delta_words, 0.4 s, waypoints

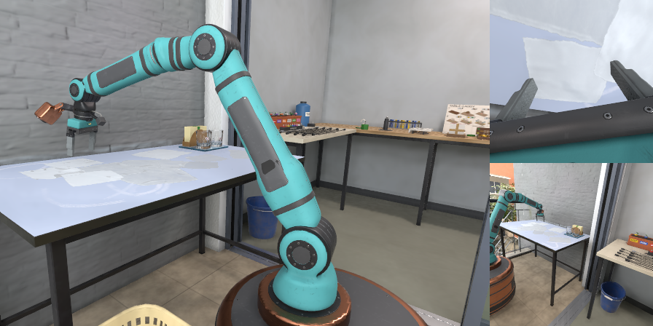R -614 204 1110, -17 98 7, -15 4 -99, 107. Base. Camera 1015, 1 20 98, 100 -4 0

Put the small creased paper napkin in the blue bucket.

R left 41 down 4 near 48 tipnear 2 ccw 13 tipleft 4 B500500500
